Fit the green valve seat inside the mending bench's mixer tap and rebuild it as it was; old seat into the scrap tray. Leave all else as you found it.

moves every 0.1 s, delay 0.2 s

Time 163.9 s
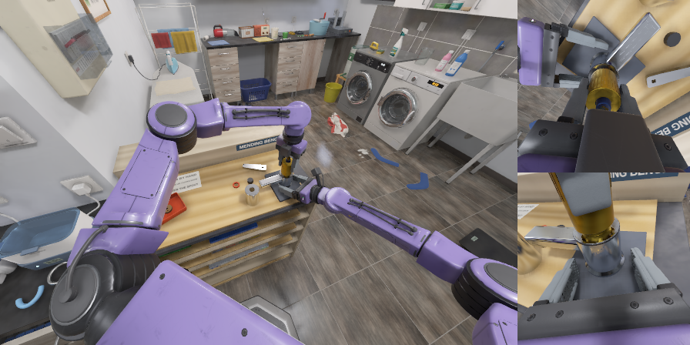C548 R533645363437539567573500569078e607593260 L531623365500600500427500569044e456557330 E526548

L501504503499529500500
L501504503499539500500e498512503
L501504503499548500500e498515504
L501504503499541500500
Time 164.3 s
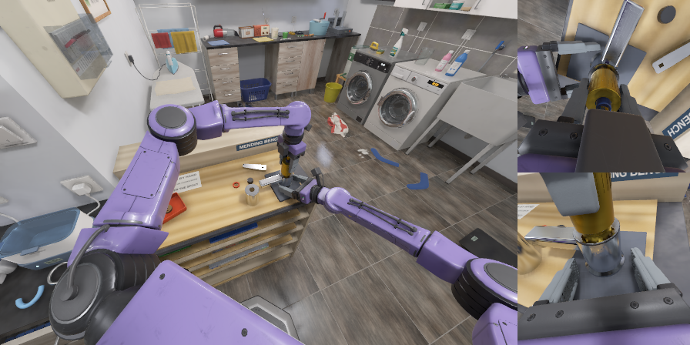C548 R533645363437539567573500569078e607593260 L531623365500600500456500590044e456559331 E526548

hold
L501504503500512500500
hold
hold
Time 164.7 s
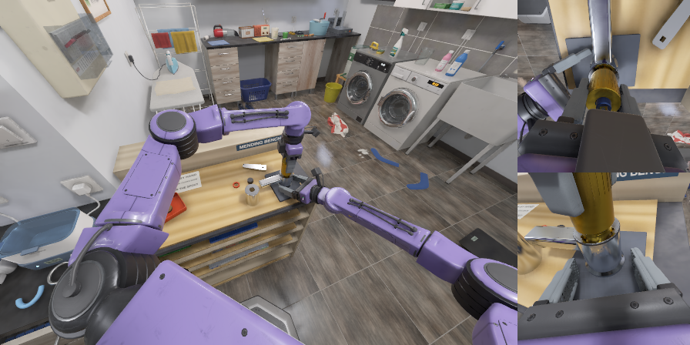C548 R533645363437539567573500569078e607593260 L531623365500600500489500599044e455562332 E526548

hold
L501502503
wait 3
L501502503500478500510
L501503503500457501509
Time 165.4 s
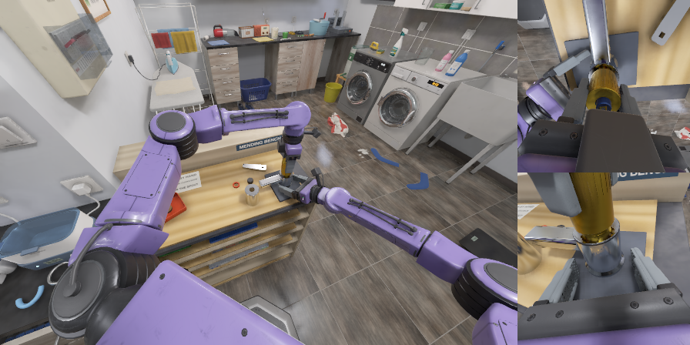C548 R533645363437539567573500569078e607593260 L531623365500600500491500600044e455562331 E526548

L501503503500437501500
L501503503500428500500e505485496
L500502503500424500500
L500501503500423500500
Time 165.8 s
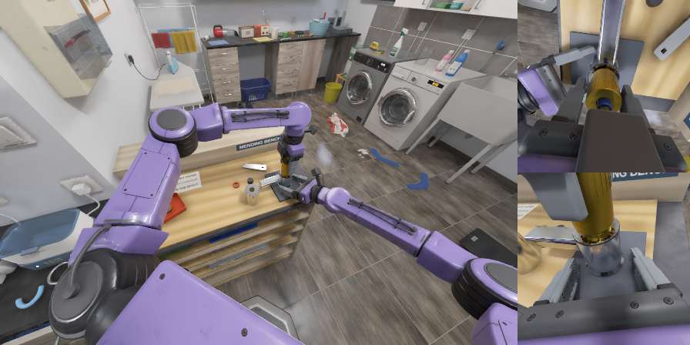C548 R533645363437539567573500569078e607593260 L531624365500600500450500586053e456557330 E526548

L500501503500423500500
L501501503500423500500
L501502503500423500500e509482492
L501502504500422500500
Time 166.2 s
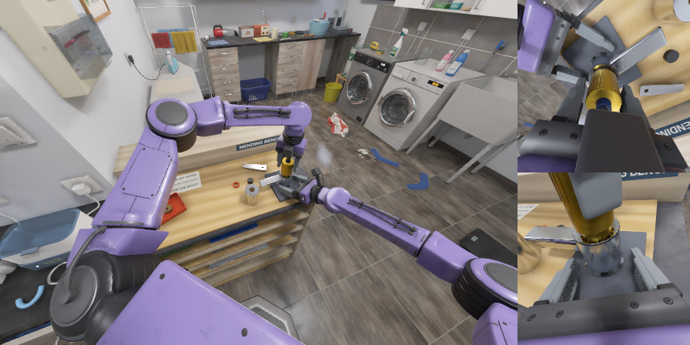C548 R533645363437539567573500569078e607593260 L531623365500600500401500511053e458551328 E526548

L500502504500422500500
L500502504500422500500
L500502503500423500500e513483490
L501502503499423500500
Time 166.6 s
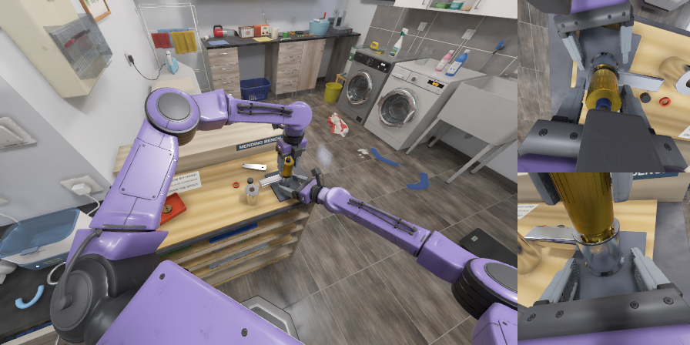C548 R533645363437539567573500569078e607593260 L531623365500600500425500434053e462545325 E526548

L501502503499423500500
L501501503500423500500
L500502503500423501500
L500501503500423501500e518486485
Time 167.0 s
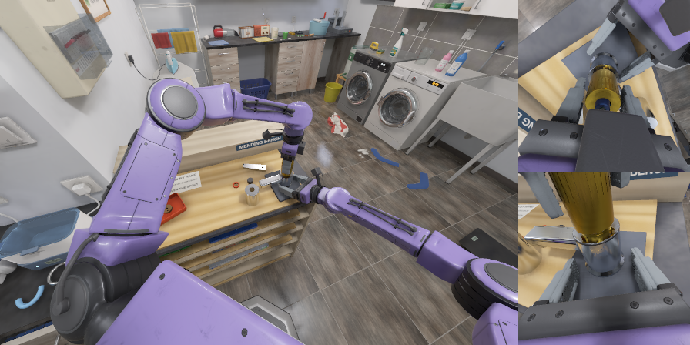C548 R533645363437539567573500569078e607593260 L531624365500600500488500401053e466540321 E526548

L500502504500422500500
L501502504500422500500
L500502504500422500500
L501502503500423500500
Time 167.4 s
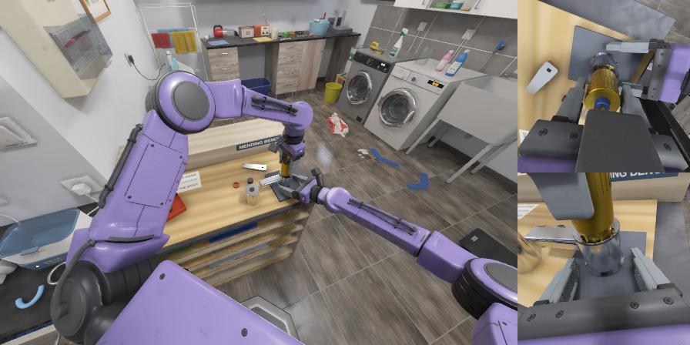C548 R533645363437539567573500569078e607593260 L531623365500600500566500425053e472536316 E526548

L501501503500423500500
L501502503500423500500e519494485
L501501503500423500500
L501502503500423500500
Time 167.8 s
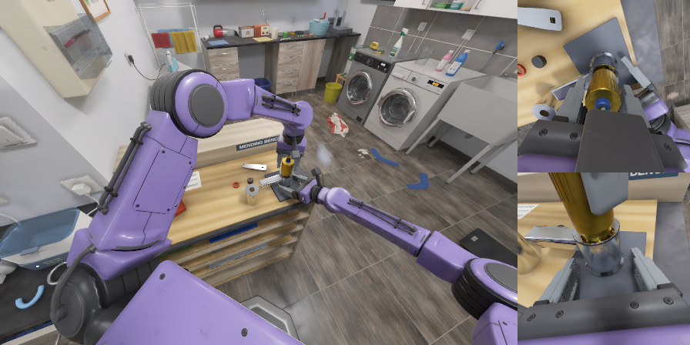C548 R533645363437539567573500569078e607593260 L531623365500600500600500509053e479533311 E526548

L501502503500423500500
L501502504500423500500
L501502504500424500500
L500502504500429500500
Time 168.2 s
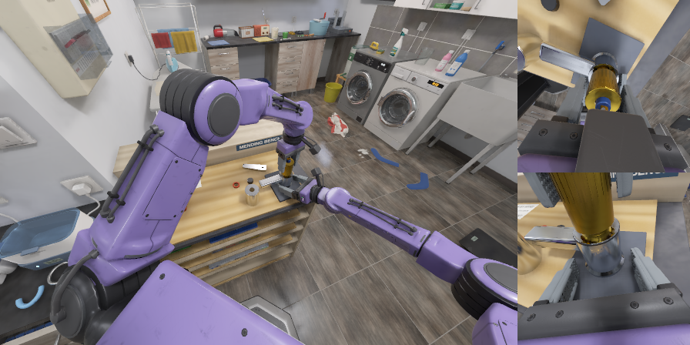C548 R533645363437539567573500569078e607593260 L531624365500600500569500573053e485532306 E526548

L500502503500449500500
L500502503500470500500
hold
hold
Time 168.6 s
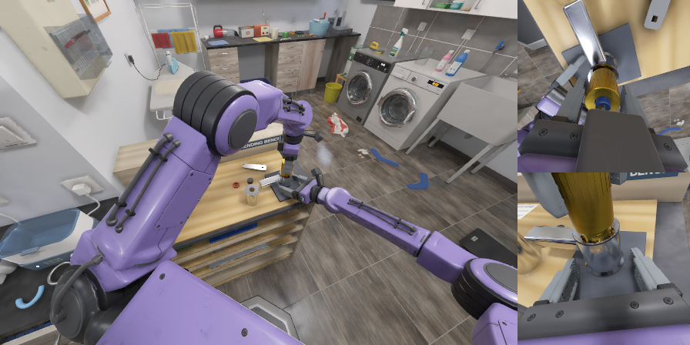C548 R533645363437539567573500569078e607593260 L531624365500600500505500600053e490533303 E526548

hold
hold
L501502503499522500485
L501502503499544500500
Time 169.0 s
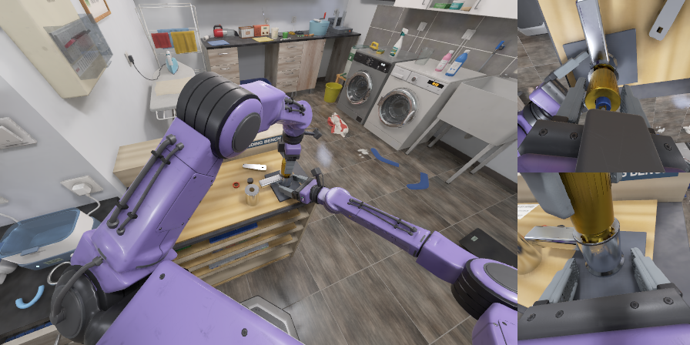C548 R533645363437539567573500569078e607594260 L531624365500600500499500600053e490533302 E526548

L501502503499564500500
L501502503499572500500
L501503503499576500500e478500517
L501503503499577500500
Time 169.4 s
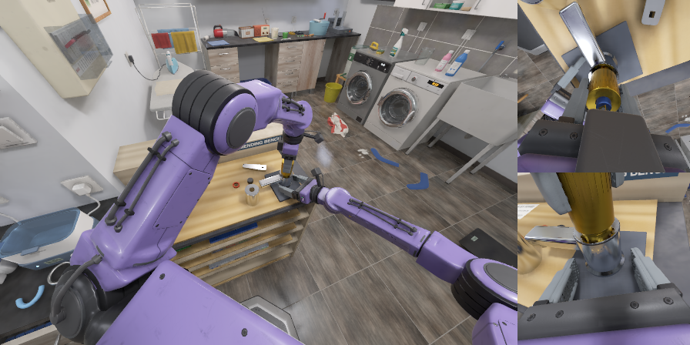C548 R533645363437539567573500569078e607594260 L531624365500600500551500586044e487532305 E526548

L501503503499577500500
L501503503499577500500
L501503503499577500500
L501503503499577501500
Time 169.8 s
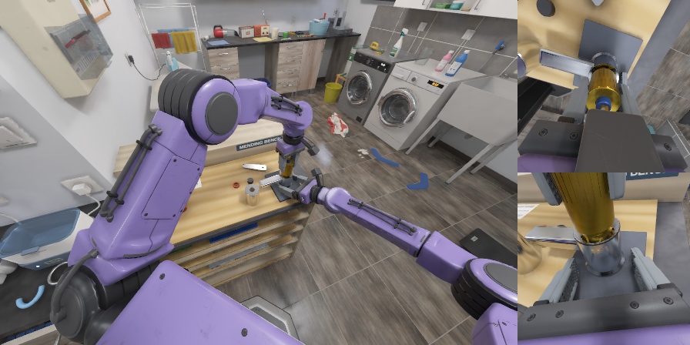C548 R533645363437539567573500569078e607594260 L531624365500600500595500531044e480533310 E526548

L501503503499578501500e478511518
L501503503499578501500
L501503503499578501500
L501503503499577501500
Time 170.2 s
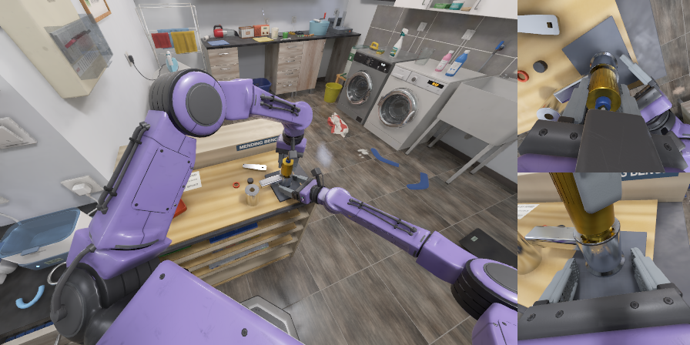C548 R533645363437539567573500569078e608594260 L531624365501600500587500450044e473535316 E526548

L501503503499577501500
L501503503499577501500
L501503503500577500500e483518516
L501503503500577500500
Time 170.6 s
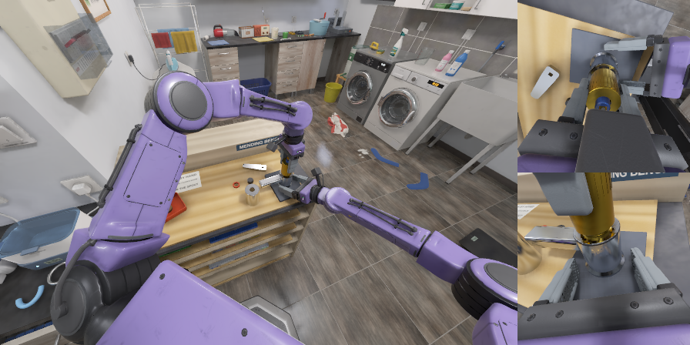C548 R533645363437539567573500569078e608593260 L531623365500600500511500401044e467539320 E526548

L501503503500577500500
L501503503500577500500
L502503503500577500500e488520512
L502503503499578500500
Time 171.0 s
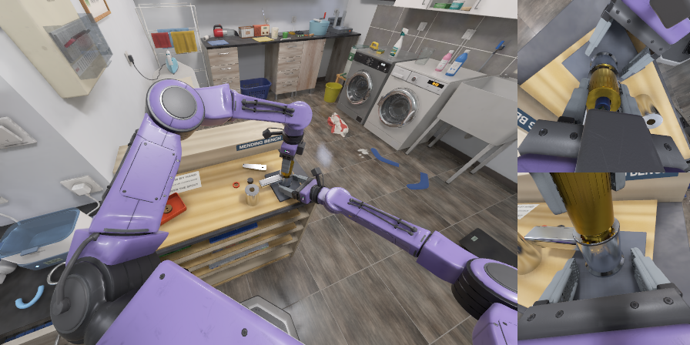C548 R533645363437539567573500569078e607593259 L531623365500600500442500418044e462545325 E526548

L502503503499578500500
L501503502499578500500
L501503502499577500500e492521509
L501503502499577500500
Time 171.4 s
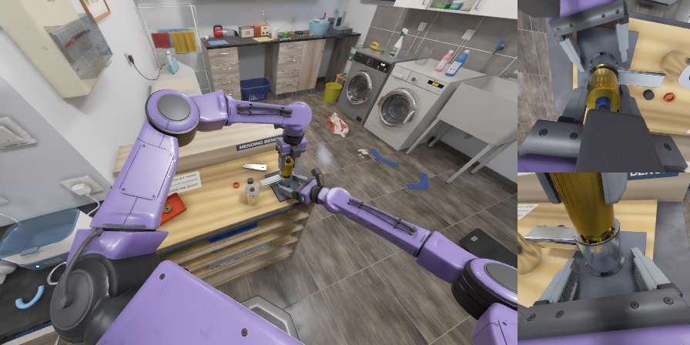C548 R533645363437539567573500569078e608594260 L531624365500600500401500488044e459551328 E526548

L501503502499577500500
L501503502499577500500
L501503502499576500500e495520506
L501503502499571500500
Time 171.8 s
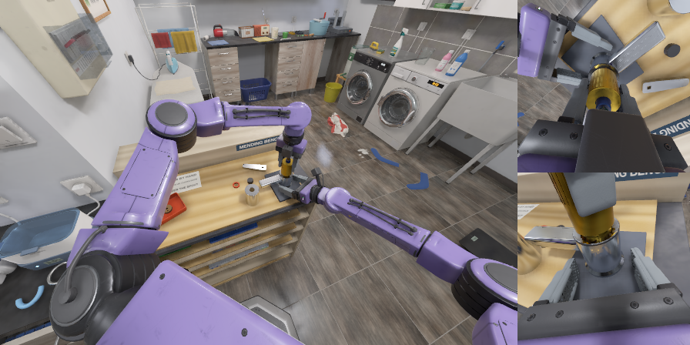C548 R533645363437539567573500569078e607593259 L531624365500600500424500565044e456557330 E526548

L501503502499552500500
hold
hold
hold
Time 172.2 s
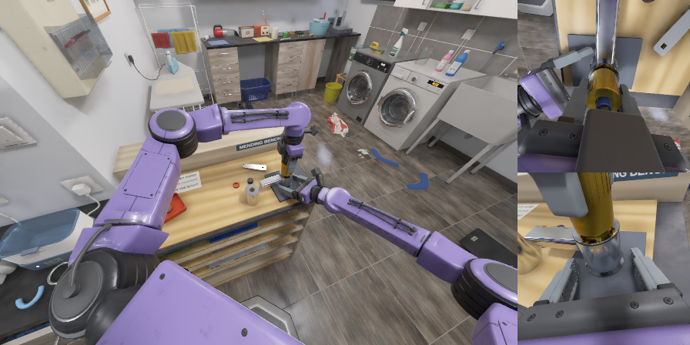C548 R533645363437539567573500569078e607594259 L531624365500600500485500599044e455561331 E526548

hold
hold
L501503503499479501510
L501502503499457501500e502492497
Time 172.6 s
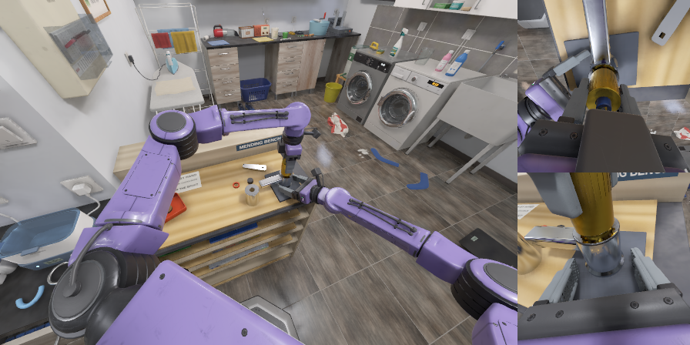C548 R533645363437539567573500569078e607594260 L531624365500600500490500600044e455562331 E526548

L501502503499437501500
L501501503500428500500
L501501503500425500500
L500501503500423500500e506481494
